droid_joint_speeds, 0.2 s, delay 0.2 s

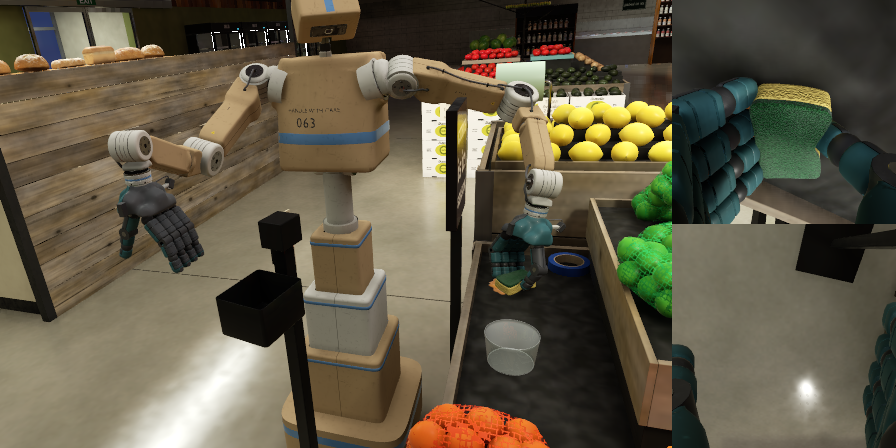R joints 56 16 60 18 -114 -81, 662 -241 238, 0 0 -100, 0 100 0, 156, tips 0 -96 181, 43 93 184, 14 93 184, -14 93 184, -43 93 184. L joints -31 72 90 -91 57 22, 234 602 35, 11 -19 -98, 77 63 -4, 45, tips 0 39 181, 43 -32 184, 14 -32 184, -14 -32 184, -43 -32 184. Torso joints 688. Camera 1535 582 706, -87 -34 -36, -33 94 -8

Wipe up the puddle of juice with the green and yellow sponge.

[0.00, 0.00, -0.01, 0.00, 0.00, 0.00, 0.00, 0.000, 0.000, 0.000, 0.000, 0.000, 0.000, 0.000, 0.000, 0.000, 0.000, 0.000, 0.000, 0.000, 0.000, 0.000, -0.18, 0.04, 0.29, -0.12, -0.14, 0.20, 0.81, 0.000, 0.000, 0.000, 0.000, 0.000, 0.000, 0.000, 0.000, 0.000, 0.000, 0.000, 0.000, 0.000, 0.000, 0.000, 0.000]
